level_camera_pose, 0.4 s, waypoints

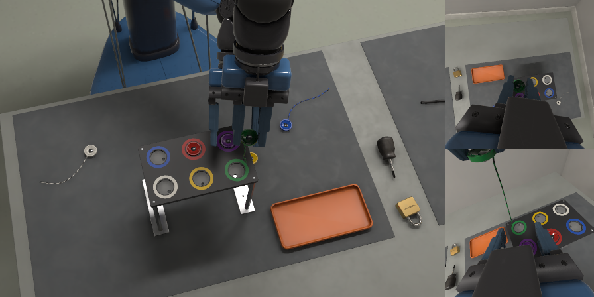R 52 894 412, 0 56 -83, -100 0 1, 64. L 67 767 361, -3 86 -50, -100 0 5, 27. Camera 1128, 3 91 40, 100 -3 0
R513723353500556417400500501064 L517692340497586450400500505027

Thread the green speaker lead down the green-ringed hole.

R513723353500556417400500500064 L516692340498586450400500504000
